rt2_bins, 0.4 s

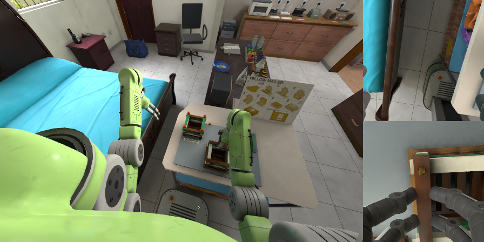R 466 -132 106, 0 0 -100, -100 0 0, 11, tips 18 -13 145, 18 14 146, -18 15 146, -18 -12 145. L 471 347 214, 0 0 -100, 18 -98 0, 126, tips 18 74 147, 18 -74 147, -18 -74 147, -18 74 147. Base. Camera 103 21 777, 56 16 -81, 27 -96 0

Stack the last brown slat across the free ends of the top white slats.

0 128 128 126 128 128 128 226 128 115 134 128 148 137 128 148 137 128 108 138 128 128 128 128 128 128 0 128 128 128 128 128 128 128 128 128 128 128 128 128 128 128
